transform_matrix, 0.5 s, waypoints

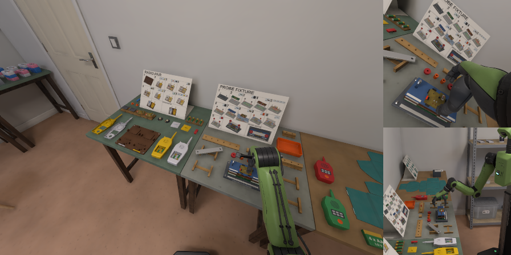R 513 -265 114, 1 -2 -100, 92 -39 1, 73, tips 15 3 124, 24 91 125, 6 91 126, -10 40 66. Base. Camera 132 2 699, 73 2 -69, 2 -100 0
matrix: 0.387 0.922 0.005 0.513 0.922 -0.387 -0.017 -0.265 -0.013 0.011 -1.000 0.114; gripper: 0.073; thumb: 0.015 0.003 0.124; index: 0.024 0.091 0.125; middle: 0.006 0.091 0.126; ring: -0.010 0.040 0.066
base: 0.000 0.000 0.000

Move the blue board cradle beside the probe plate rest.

matrix: 0.377 0.926 0.002 0.506 0.926 -0.377 0.005 -0.260 0.005 0.000 -1.000 0.069; gripper: 0.069; thumb: 0.015 0.008 0.124; index: 0.024 0.088 0.125; middle: 0.006 0.088 0.126; ring: -0.010 0.041 0.065
